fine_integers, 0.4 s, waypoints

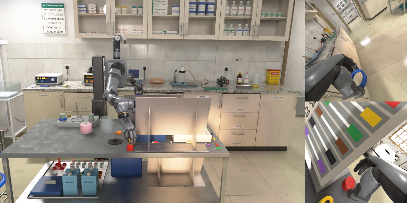R 207 -888 64, 0 -1 -100, 44 -90 1, 54, tips 17 11 123, 27 82 125, 6 82 125, -13 40 66. L 240 544 43, -1 0 -100, -99 -16 1, 50, tips 16 -13 123, 27 -79 125, 6 -79 124, -14 -43 56. Base. Camera 277 -2321 656, 4 97 -24, 100 -4 2
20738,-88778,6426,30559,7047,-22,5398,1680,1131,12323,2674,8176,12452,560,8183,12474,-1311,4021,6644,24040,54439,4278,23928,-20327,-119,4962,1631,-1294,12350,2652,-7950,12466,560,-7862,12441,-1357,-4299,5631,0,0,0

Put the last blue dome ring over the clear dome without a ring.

20636,-88648,3306,30567,7052,-22,5375,1693,1145,12325,2681,8154,12451,560,8214,12436,-1331,4021,6578,24005,54453,4295,23875,-20372,-135,3463,1778,-2998,12147,2752,-7161,12384,560,-7025,12234,-1347,-4303,5624,-4,0,1
